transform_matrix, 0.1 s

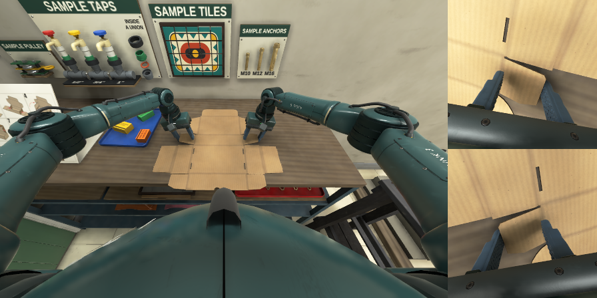R 584 -128 825, -1 20 -98, 0 98 20, 56. L 585 175 825, 0 -20 -98, 0 98 -20, 55. Base. Head 0 50. Camera 107 0 1314, 64 0 -77, 0 -100 0
right matrix: -1.000 0.001 -0.010 0.584 -0.001 0.980 0.201 -0.128 0.010 0.201 -0.979 0.825; gripper: 0.056
left matrix: -1.000 0.003 0.003 0.585 0.003 0.980 -0.201 0.175 -0.004 -0.201 -0.980 0.825; gripper: 0.055
base: 0.000 0.000 0.000
head: 0.000 0.871

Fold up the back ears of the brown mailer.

right matrix: -1.000 0.001 -0.010 0.584 -0.001 0.972 0.233 -0.117 0.010 0.233 -0.972 0.845; gripper: 0.055
left matrix: -1.000 0.004 0.003 0.585 0.003 0.973 -0.233 0.165 -0.004 -0.233 -0.973 0.845
